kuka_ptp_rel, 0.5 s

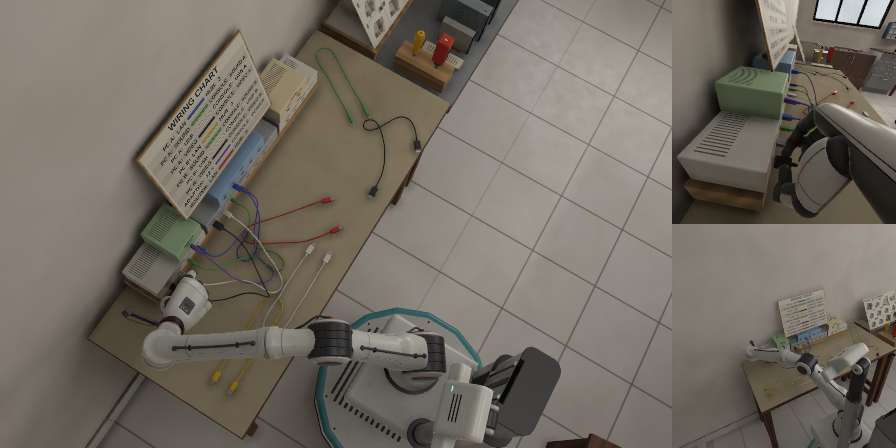R joints -33 41 65 -81 105 116, 738 194 62, 46 -13 -88, -15 -99 7, 4, tips 20 49 153, 26 84 157, 9 64 89, -14 61 80, -31 60 73. Torso joints 375. Base. Camera 204 416 1973, 13 -31 -94, -85 -52 6

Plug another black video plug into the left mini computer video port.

PTP_REL {A1 -0.20, A2 2.94, A3 -4.16, A4 -2.65, A5 4.47, A6 -1.36}
GRIP(0.0)
